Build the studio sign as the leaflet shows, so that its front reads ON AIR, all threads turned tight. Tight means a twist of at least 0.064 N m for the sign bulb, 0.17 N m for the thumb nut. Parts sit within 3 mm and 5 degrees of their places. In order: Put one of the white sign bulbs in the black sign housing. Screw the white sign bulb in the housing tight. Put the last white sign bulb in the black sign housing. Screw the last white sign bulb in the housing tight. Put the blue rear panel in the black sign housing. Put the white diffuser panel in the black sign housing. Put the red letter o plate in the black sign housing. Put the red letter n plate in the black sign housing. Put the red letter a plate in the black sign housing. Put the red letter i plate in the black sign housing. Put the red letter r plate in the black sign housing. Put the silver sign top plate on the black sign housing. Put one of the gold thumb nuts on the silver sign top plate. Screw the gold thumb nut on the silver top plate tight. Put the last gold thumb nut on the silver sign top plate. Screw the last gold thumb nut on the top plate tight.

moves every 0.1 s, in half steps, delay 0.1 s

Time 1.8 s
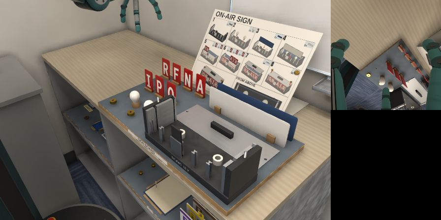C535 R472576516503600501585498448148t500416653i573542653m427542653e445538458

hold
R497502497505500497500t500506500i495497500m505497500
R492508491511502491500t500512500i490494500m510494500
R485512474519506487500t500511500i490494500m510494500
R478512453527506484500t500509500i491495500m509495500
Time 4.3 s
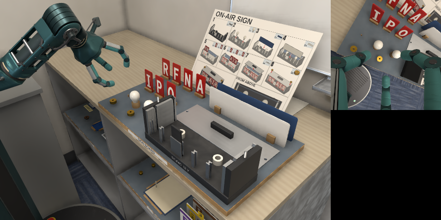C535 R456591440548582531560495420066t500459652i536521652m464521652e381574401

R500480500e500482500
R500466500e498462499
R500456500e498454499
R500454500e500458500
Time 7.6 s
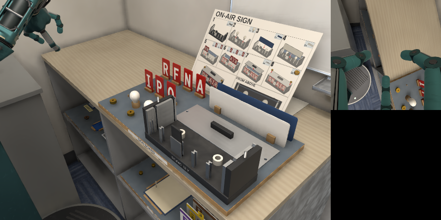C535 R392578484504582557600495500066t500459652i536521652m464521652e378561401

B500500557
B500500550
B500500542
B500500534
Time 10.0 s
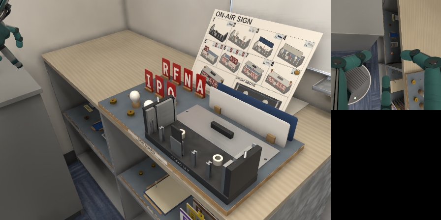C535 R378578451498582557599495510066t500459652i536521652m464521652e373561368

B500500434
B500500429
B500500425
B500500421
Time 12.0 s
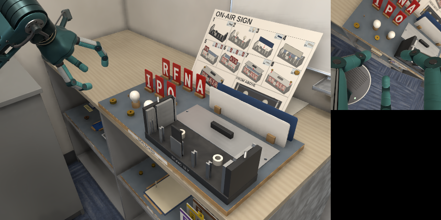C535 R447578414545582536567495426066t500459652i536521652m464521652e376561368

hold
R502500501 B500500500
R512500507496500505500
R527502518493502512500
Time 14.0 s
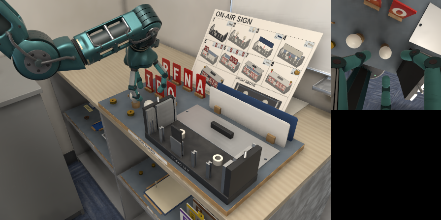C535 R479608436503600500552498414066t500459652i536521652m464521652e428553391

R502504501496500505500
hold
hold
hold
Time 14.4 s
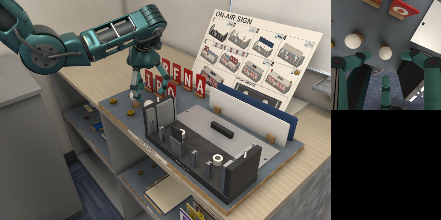C535 R479608437501600498552497415066t500459652i536521652m464521652e430552392

R500516500t500503500i498499500m502499500
R499532502t500508500i493496500m507496500
R497542501t500512500i490494500m510494500
R500544500t500512500i490494500m510494500
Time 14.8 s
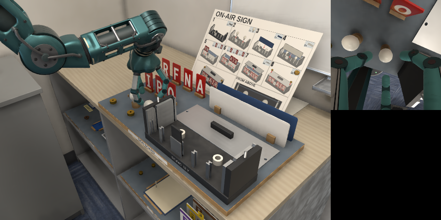C535 R479614437501600498552497415053t500466652i531518652m470518652e430552392

R500538500t500511500i490494500m510494500
R500528500t500502499i498499499m502499499
R500516500t500507498i491495497m509495497
Rt500502500i497499500m503499500
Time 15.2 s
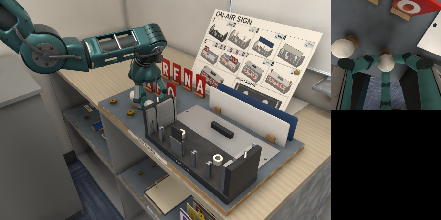C535 R479620437501600498552497415035t500475652i523513651m478513651e430552392

hold
Rt500502499i498499499m502499499
Rt500509496i489494495m511494495
Rt500514493i482490490m518490490
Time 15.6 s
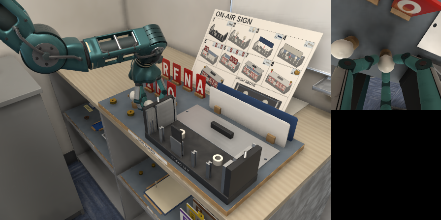C535 R479620437501600498552497415031t500477651i521512651m479512651e430552392

Ri483490491m517490491
Rt500515494i482489491m518489491
hold
Ri482489491m518489491
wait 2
R500484500t500513495i484491492m516491492
R500466500501502498500
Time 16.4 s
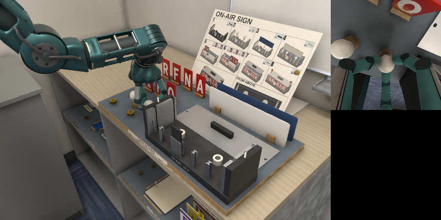C535 R479620437501600498552497415028t500478651i520511651m481511651e430552392

R497458497505502493500t500512495i485492493m515492493
R493456490512500488500t500511495i486492493m514492493
R491452485517500481500i487492494m513492494
R492446479521500477500t500510496
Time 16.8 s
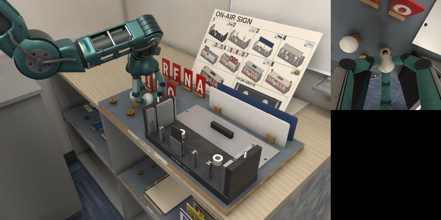C535 R479612436506600502551499414029t500478652i520511651m480511651e426555389

R495442472521502472500i488493494m512493494
R502440466521502472500
R514436458515504476500
R525434448508506482500
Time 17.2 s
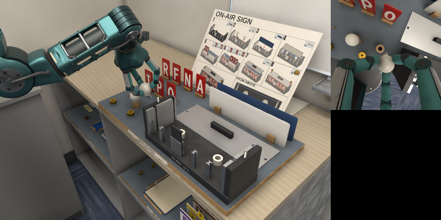C535 R479598430528594519550502414029t500478652i520511651m480511651e412560379

R539444436500506489500
R549458428495506496500t500509496i489493495
R558484423493508497500
R558510423490508498500m511493495
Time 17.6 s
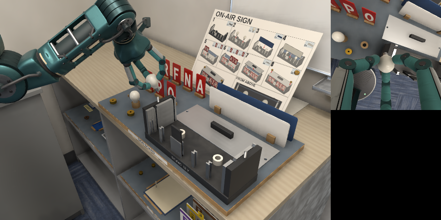C535 R488586415536592518546499411029t500477652i520512651m480511651e417559376

R554534436488508508500
R548550455487506520500
R540558474485504529500
R532558488486502531500
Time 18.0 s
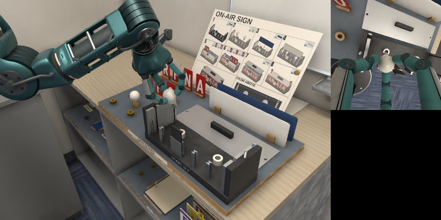C535 R499595402528596508542495409029t500477652i520512651m480511651e429555376

R525554498488502532500
R519548502490502528500
R510536502491500520500
R504524502494500513500
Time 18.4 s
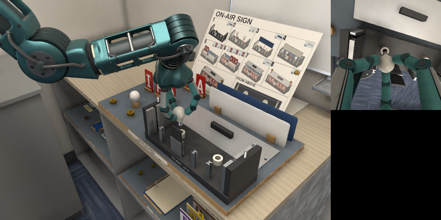C535 R503606401506600500542497409029t500477652i520512651m480511651e443547378

R501512503497500507500
hold
hold
hold
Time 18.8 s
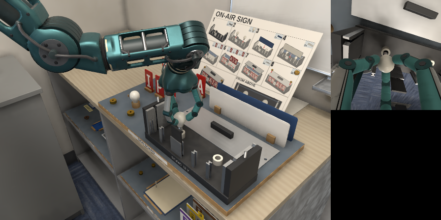C535 R503609402501600497542497409029t500477652i520512651m480511651e445545379

R502506501498500499500
R502514501496500498500
R502516501
R500516500
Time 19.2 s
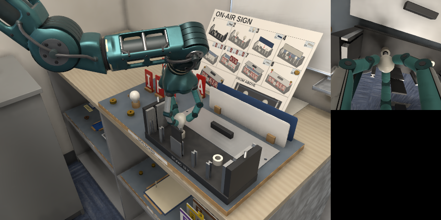C535 R504611402502600496542495410029t500477652i520512651m480511651e445545379

hold
R500502500
hold
Ri488493494m512493494
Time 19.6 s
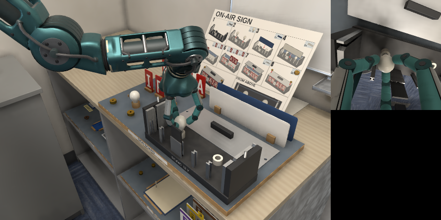C535 R504612402502600496542495410029t500477652i520511651m480511651e445545379

R500500500500504500500
R500500500500524500500
R500500500500548500500
R501502498500576500500
R501502498500596500500
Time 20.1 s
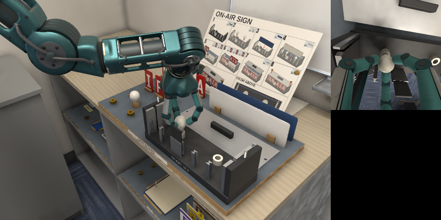C535 R504612402500600495518495402029t500477652i520511651m480511651e440549378

R501500498500602500500
R501502498500604500500t500511495i488492494m513492493
R501502498500606500500i488492494
R499502497500602500500i488492494
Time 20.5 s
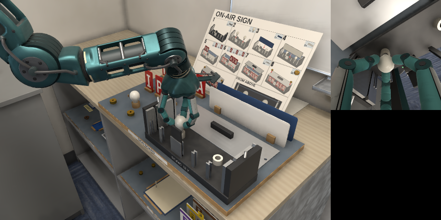C535 R504612402496600497445495417029t500477652i520511651m481511651e430554378

R499502497500584500500i487492494m513491493
R501500498500562500500t500512495i487492494m514491493
R500500500500534500500
R500500500500512500500
